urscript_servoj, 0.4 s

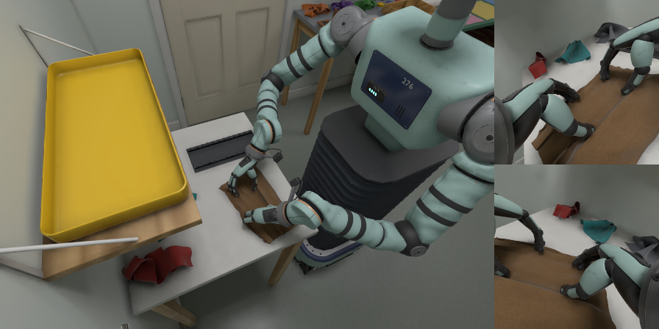R joints 40 32 -49 106 39 -77 104, 495 -32 17, 3 44 -90, 99 -10 -1, 41, tips 13 13 104, 18 66 106, 4 67 106. L joints 25 16 -21 104 52 -83 57, 489 59 17, -10 -43 -90, -99 16 3, 55, tips 13 -6 104, 18 -73 105, 3 -76 105. Torso joints 227. Base. Camera 673 336 709, -26 -53 -80, -91 40 3
servoj([0.6991, 0.5580, -0.8587, 1.8558, 0.6756, -1.3397, 1.8072]) # right
rq_move(124) # right
set_thumb([0.013, 0.013, 0.104]) # right
set_index([0.018, 0.066, 0.106]) # right
set_middle([0.004, 0.067, 0.106]) # right
servoj([0.4419, 0.2866, -0.3656, 1.8236, 0.9037, -1.4453, 0.9985]) # left
rq_move(80) # left
set_thumb([0.013, -0.006, 0.104]) # left
set_index([0.018, -0.073, 0.105]) # left
set_middle([0.003, -0.076, 0.105]) # left
set_torso([0.227])
set_base([0.000, 0.000, 0.0000])

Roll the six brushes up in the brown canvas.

servoj([0.6846, 0.5462, -0.8512, 1.8535, 0.6594, -1.3645, 1.8400]) # right
rq_move(109) # right
set_thumb([0.013, 0.011, 0.104]) # right
set_index([0.018, 0.067, 0.106]) # right
set_middle([0.002, 0.072, 0.107]) # right
servoj([0.4562, 0.2912, -0.3679, 1.7894, 0.9243, -1.4187, 0.9579]) # left
rq_move(52) # left
set_thumb([0.013, -0.003, 0.104]) # left
set_index([0.018, -0.075, 0.105]) # left
set_middle([0.002, -0.084, 0.106]) # left
set_base([0.000, 0.000, -0.0001])
